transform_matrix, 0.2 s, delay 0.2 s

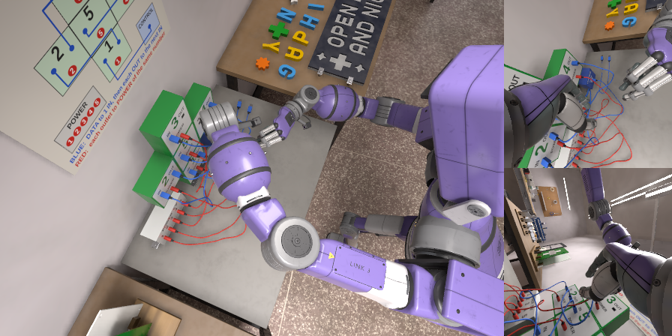R 536 -69 272, 67 66 -33, -30 65 70, 13, tips 15 27 124, 15 66 125, 7 44 74, -10 40 66. L 601 -4 313, -22 27 -94, -63 70 35, 13, tips 15 -27 125, 15 -67 126, 7 -43 74, -10 -40 66. Base. Camera 406 300 1094, 13 -33 -93, -93 -36 -1
right matrix: -0.678 -0.297 0.672 0.536 0.368 0.655 0.661 -0.069 -0.636 0.695 -0.335 0.272; gripper: 0.013; thumb: 0.015 0.027 0.124; index: 0.015 0.066 0.125; middle: 0.007 0.044 0.074; ring: -0.010 0.040 0.066
left matrix: -0.747 -0.629 -0.217 0.601 -0.665 0.697 0.270 -0.004 -0.018 0.346 -0.938 0.313; gripper: 0.013; thumb: 0.015 -0.027 0.125; index: 0.015 -0.067 0.126; middle: 0.007 -0.043 0.074; ring: -0.010 -0.040 0.066
base: 0.000 0.000 0.000

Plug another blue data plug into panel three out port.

right matrix: -0.702 -0.272 0.658 0.528 0.341 0.683 0.646 -0.074 -0.625 0.678 -0.387 0.276; middle: 0.007 0.043 0.074
left matrix: -0.679 -0.671 -0.297 0.603 -0.733 0.640 0.230 -0.012 0.036 0.374 -0.927 0.315; middle: 0.007 -0.043 0.075; ring: -0.010 -0.041 0.066
